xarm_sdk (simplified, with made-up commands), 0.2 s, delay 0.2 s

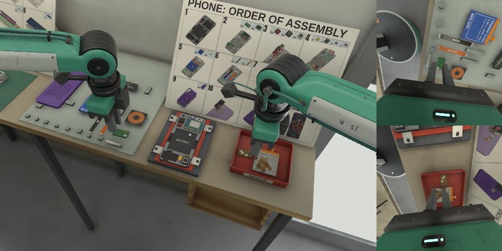R 491 -353 57, -1 1 -100, 98 -22 -1, 13. L 553 -8 46, 0 0 -100, 98 -22 0, 17. Camera 97 -178 594, 64 -2 -77, 2 -100 5
right.set_servo_cartesian([491.1, -352.5, 57.2, -179.6, -0.3, 77.2])
right.set_gripper_position(103)
left.set_servo_cartesian([553.3, -8.0, 45.5, -179.8, -0.1, 77.3])
left.set_gripper_position(130)

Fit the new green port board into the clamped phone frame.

right.set_servo_cartesian([457.9, -367.0, 82.2, -179.7, 0.0, 92.2])
left.set_servo_cartesian([548.3, -22.6, 28.1, -179.9, 0.2, 77.4])
